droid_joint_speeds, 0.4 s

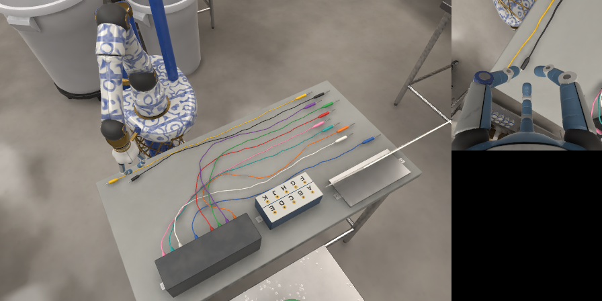R joints 20 11 -11 126 -1 47 -40, 336 -176 974, -9 -1 -100, 98 17 -9, 30, tips 0 -23 146, 20 12 146, -19 12 146. Torso joints 554. Base. Camera 1084 -131 2007, -51 24 -83, 47 88 -4

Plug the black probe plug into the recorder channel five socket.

[0.08, 0.14, -0.04, -0.01, 0.05, -0.10, -0.07, 0.79, 0.000, 0.000, 0.000, 0.000, 0.000, 0.000, 0.000, 0.000, 0.000, 0.000, 0.000, 0.000, 0.000]
